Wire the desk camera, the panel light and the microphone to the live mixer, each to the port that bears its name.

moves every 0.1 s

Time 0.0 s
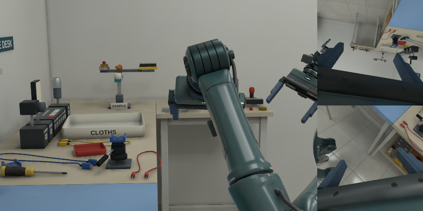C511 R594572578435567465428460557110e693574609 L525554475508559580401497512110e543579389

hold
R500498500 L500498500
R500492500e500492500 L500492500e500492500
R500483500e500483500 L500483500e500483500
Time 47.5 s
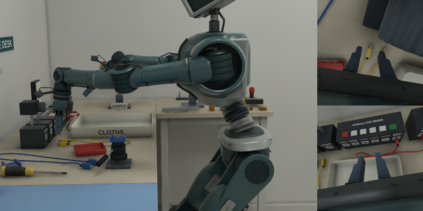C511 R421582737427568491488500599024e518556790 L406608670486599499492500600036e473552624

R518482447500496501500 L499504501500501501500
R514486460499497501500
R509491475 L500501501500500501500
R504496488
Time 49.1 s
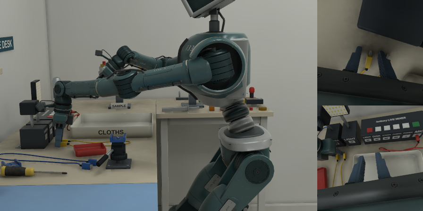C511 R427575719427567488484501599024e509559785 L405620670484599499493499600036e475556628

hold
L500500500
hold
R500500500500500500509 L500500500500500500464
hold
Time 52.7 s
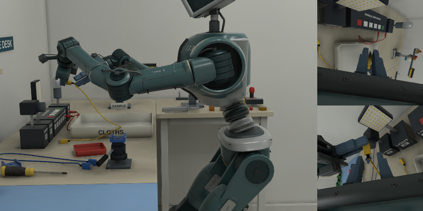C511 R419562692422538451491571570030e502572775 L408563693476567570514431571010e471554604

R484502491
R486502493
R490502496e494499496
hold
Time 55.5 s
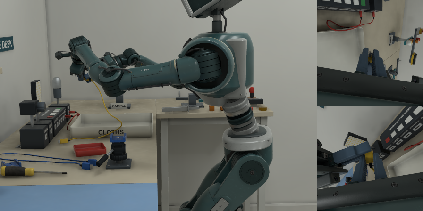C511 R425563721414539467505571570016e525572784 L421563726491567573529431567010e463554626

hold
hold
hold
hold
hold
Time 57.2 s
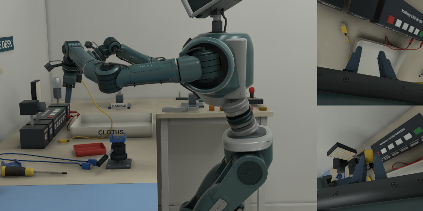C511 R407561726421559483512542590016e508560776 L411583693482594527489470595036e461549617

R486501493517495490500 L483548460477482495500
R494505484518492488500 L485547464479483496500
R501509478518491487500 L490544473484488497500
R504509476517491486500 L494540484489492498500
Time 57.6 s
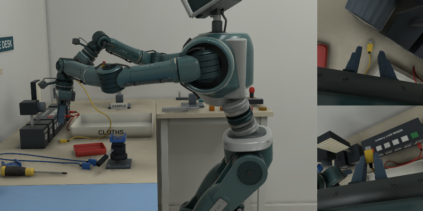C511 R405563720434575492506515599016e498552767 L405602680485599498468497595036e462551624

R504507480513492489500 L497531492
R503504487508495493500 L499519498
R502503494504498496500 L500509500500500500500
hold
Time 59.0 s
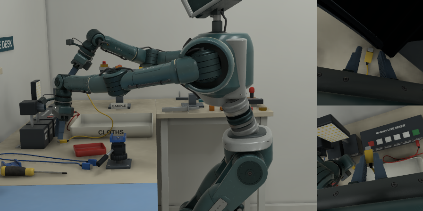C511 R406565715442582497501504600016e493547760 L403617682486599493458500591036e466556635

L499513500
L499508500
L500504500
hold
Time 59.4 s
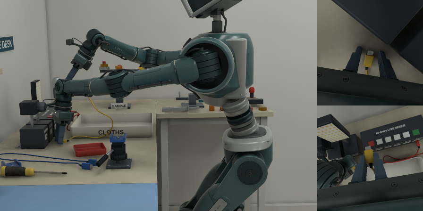C511 R406565715442582497501504600016e493547760 L403621682486599493458500591036e467557637

hold
hold
L500501500500500500493
hold
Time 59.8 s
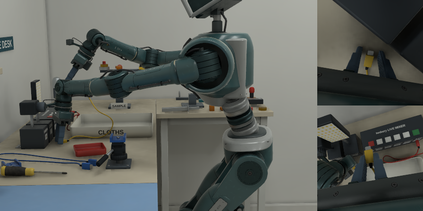C511 R406565715442582497501504600016e493547760 L403621682486599493458500591030e467557636

L500501500
hold
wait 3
L500501500500500500471
hold
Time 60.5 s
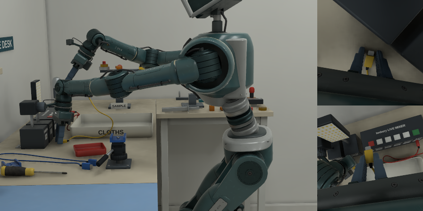C511 R406565715442582497501504600016e493547760 L403621682486599493458500591020e467557636

hold
hold
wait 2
L500498501
R499500499 L500493501
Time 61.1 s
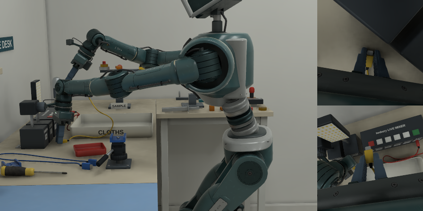C511 R406565715442582497501504600016e493547760 L403621682486599493458500591016e467557637

R500499497500499501500 L499483500
R501497496 L499472499
R501497496 L500464500501499501500
R500497495 L501459500503499502500e493490480
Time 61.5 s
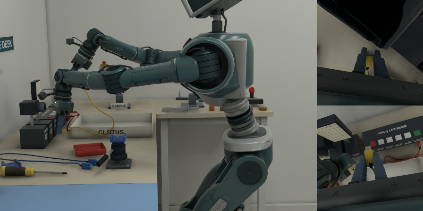C511 R406564713442581496500504600016e493547760 L403609682485599494457499590016e465553633

R501497493501500501500 L500455499508499504500
R501497492 L500451498515498508500
R502497488500500502500 L500447497520498511500
R503498482500500502500 L501442497524497514500
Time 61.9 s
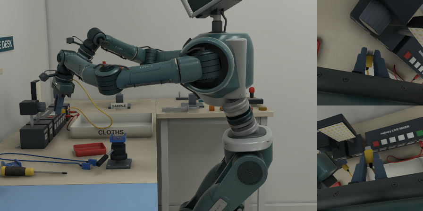C511 R407563709440580497500504600016e492547758 L403587681472595516457473586016e461551615

R504499476501500502500 L502440497527497515500
R505499473501500502500 L504442494528497516500e507511448
R504504473501500502500 L507450486528497516500
R504514476501500503500 L513465476527497516500
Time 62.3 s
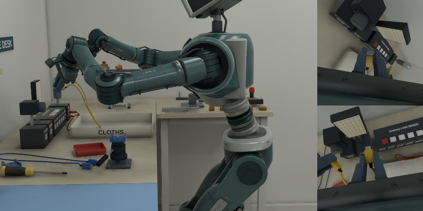C511 R409564698438578498500502600016e490547753 L405565676451573548463433565016e464554593

R503529480501500504500 L518477465527497516500
R502544485501499504500 L522488457527497516500
R501556489501499504500 L523492456526497515500
R500560491501500504500 L522494460523498514500
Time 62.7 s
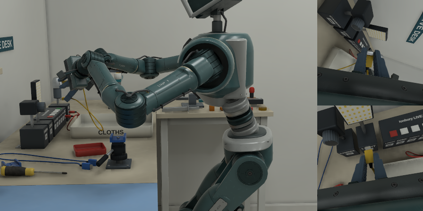C511 R409583692433575499499501600016e490556752 L414559659436538566478408532016e481566565

R499558493501500504500 L518493468520498512500
R495552495501499503500 L514494475516499510500
R493540497 L510494482513499508500
R492526499 L508494485511499507500
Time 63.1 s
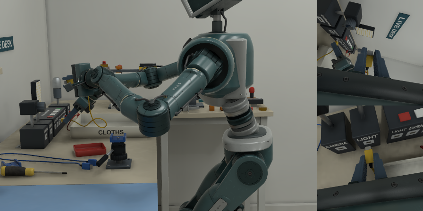C511 R407602690431572499499500600016e493567749 L419557649431514571491401510016e497569551

R494513500 L506495488509499505500
R497505500 L505497491506499503500
L502498495503499502500
hold
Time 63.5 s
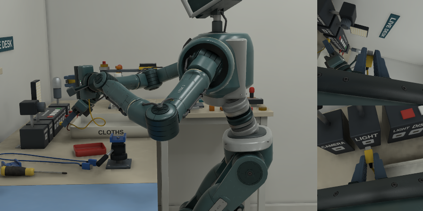C511 R406605690431572499499500600016e493568748 L421555645429505570495400503016e503572548

L500500500
hold
hold
R495503500
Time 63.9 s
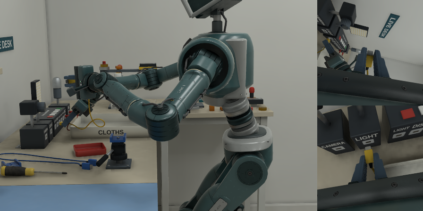C511 R406605690431572499499500600016e493568748 L421555646429505570495400503016e503572548

R489507499
R487513499
R489517500
R493515500500500501500
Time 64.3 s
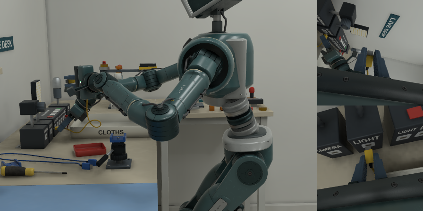C511 R401610690431572499499500600016e492569744 L421555645429505570495400503016e503572548

R496510500
hold
hold
hold
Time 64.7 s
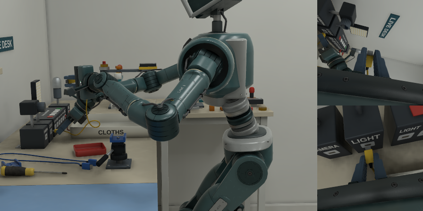C511 R400612690430572499499500600016e492570743 L421555646429505570495400503016e503572548

hold
R500500500
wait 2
R498500500
R496500501
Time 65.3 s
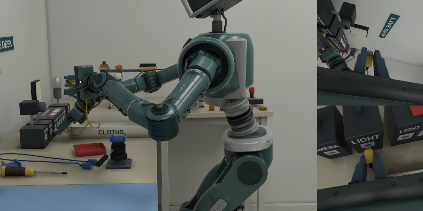C511 R400612690430572499499500600016e492570743 L421555646429505570495400503016e503572548

R494500500
R492499500
R491498500
R489497501
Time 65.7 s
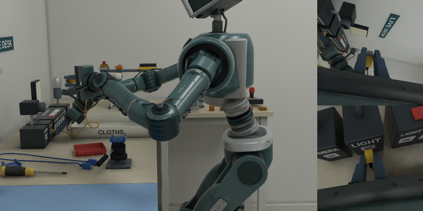C511 R398612690431573499499500600016e491569741 L421555646429505570495400503016e503572548

R487497501
R485496501
L499500500501501500500
hold
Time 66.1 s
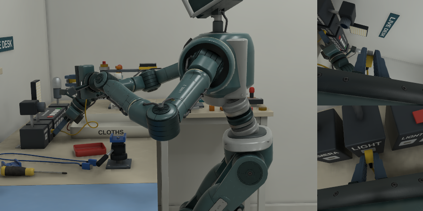C511 R397612690432574499499500600016e491569740 L421555646430505571496400502016e503572548

R491496500 L498502499500500500500
R494497500
R498498500 L499501500
R501499500
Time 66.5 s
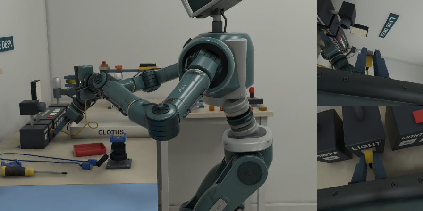C511 R397612690431573499499500600016e491569741 L421555645429505571496400502016e503572548

R502500500
hold
hold
R502499500500500500513
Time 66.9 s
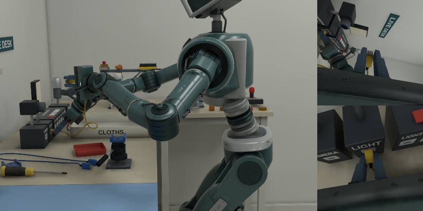C511 R397612690430572499499500600016e491570741 L421555645429505571496400502016e503572548

hold
hold
hold
R500500500
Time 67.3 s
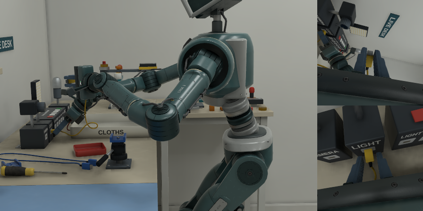C511 R397612690430572499499500600029e491570742 L421555646430505571496400502016e503572548

R502496500
R504490500
R508481500
R512474500499500499500
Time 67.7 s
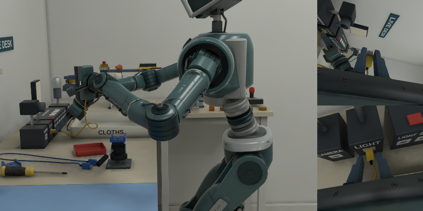C511 R400607690430572499499500600029e491568743 L421555646430505571496400502016e503572548

R516470497496499498500e501488516
R518471494491498497500e502489518
R517473489484496494500e505494518
R516476485477493492500
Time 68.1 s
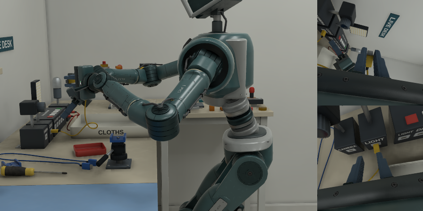C511 R406596688434574488496513599029e492565750 L421555645430505571496400502016e503572548

R514476482473492490500
R514476481472492490500
R514474480471491490500
R515474481471491490500
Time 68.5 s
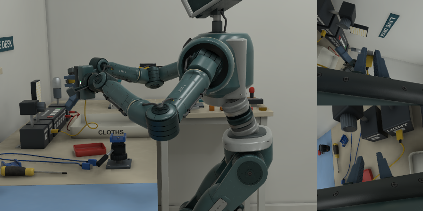C511 R413584679450568447489556582029e495567755 L421555645430505571496400502016e503572548

R514473482471491490500
R514473481471491490500
R514472481471491490500
R515471482471491490500
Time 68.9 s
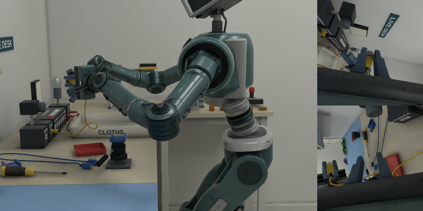C511 R419572672467546417490585551029e497572754 L421555645430505571496400502016e503572548

R515471483471492490500
R515471483472492490500
R514472483473492490500
R514473481475492491500
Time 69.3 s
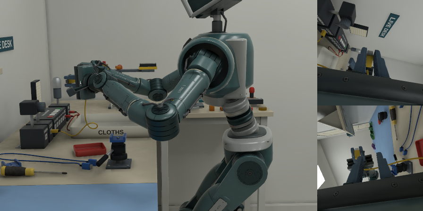C511 R425560665482513402500599513029e499580748 L421555646430505571496400502016e503572548

R512480477481494494500
R510487474488496496500
R507494477
R505497483
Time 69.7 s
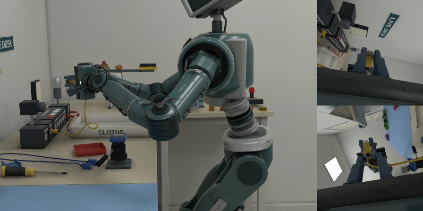C511 R429555655487499401505600498029e499584741 L421555645430505571496400502016e503572548

R502499491
R501500497
hold
hold
R499498495501499499503
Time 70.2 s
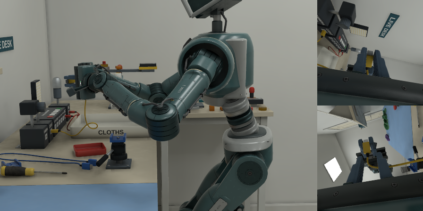C511 R429555654487499401505600498029e499584740 L421555646430505571496400502016e503572548

R498496489502498499500
R497496483502497499500
R496498482502498499500
R496498485
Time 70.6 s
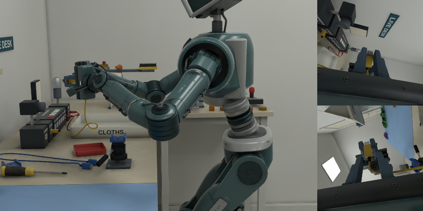C511 R428554648490502400506600501032e495580736 L421555645429505571496400502016e503572548

R497499490
R498500495 L500500500
hold
hold
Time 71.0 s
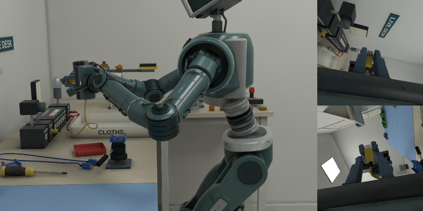C511 R427554645490502400506600501032e494579734 L421555646430505571496400502016e503572548

hold
R500500500500499500468
hold
R500500500500500500500
hold
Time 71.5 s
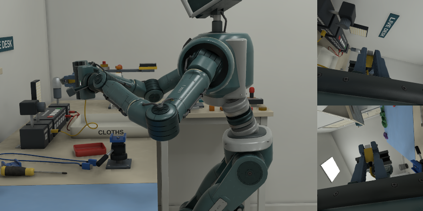C511 R427554645491502400506600501017e494579734 L421555645430505571496400502016e503571548

hold
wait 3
L501500499500500500520
L503500497
R500500501 L509499491
